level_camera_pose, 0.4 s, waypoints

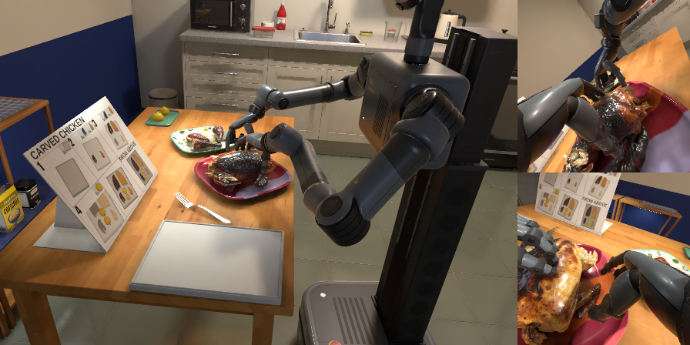R -38 604 1281, 5 90 -43, -100 4 -3, 46, tips 16 4 124, 27 89 125, 6 44 75, -13 40 67. L 14 574 1146, -20 93 30, 51 37 -78, 96, tips 17 13 122, 29 -106 124, 6 -107 125, -18 -107 121. Base. Camera 1411, 2 48 88, 100 -5 0
R490651570505590457400504497046t500500500i500500500m500500500r500500500 L504643536480593530551537422096t500500500i500500500m500500500r500500500 B500500500

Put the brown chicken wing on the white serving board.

R490651570508592461402500481029t500512500i499488500 L504644536480593530551536422096m500501500r500501500
